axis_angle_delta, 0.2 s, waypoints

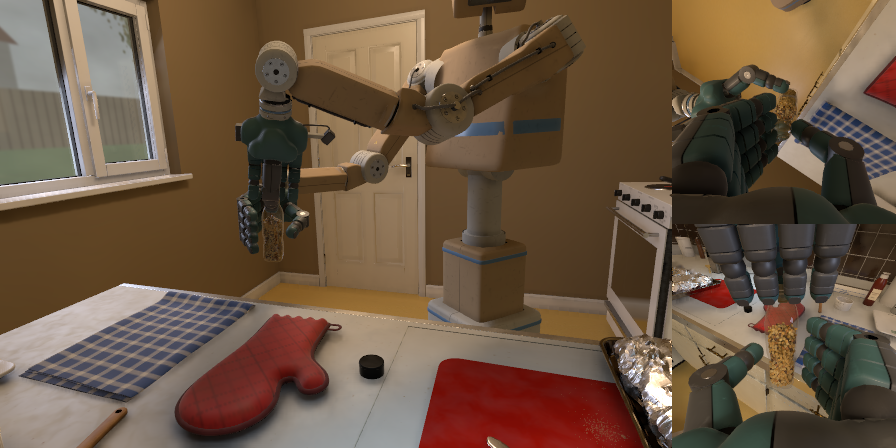R 682 51 1057, 31 90 -30, 95 -30 8, 60, tips 0 -45 180, 43 41 184, 14 41 184, -14 41 184, -43 41 184. L 687 102 1141, 0 -42 -91, 33 86 -39, 19, tips 0 24 179, 43 -21 183, 14 -21 183, -14 -21 183, -43 -21 183. Camera 889 921 1259, -38 -90 -22, -92 40 -5

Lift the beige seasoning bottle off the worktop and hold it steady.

right position: 0.1 0.4 -0.1; rotation: -0.54 -0.06 -0.84 0.2; gripper: 5.7; thumb: 0.0 0.3 0.0; index: 0.0 -0.2 0.0; middle: 0.0 -0.2 0.0; ring: 0.0 -0.2 0.0; little: 0.0 -0.2 0.0
left position: 0.0 0.0 0.0; rotation: -0.90 0.38 -0.23 0.1; gripper: 0.4; thumb: 0.0 -1.9 -0.7; index: 0.0 0.9 -0.3; middle: 0.0 1.0 -0.3; ring: 0.0 1.1 -0.4; little: 0.0 0.9 -0.3
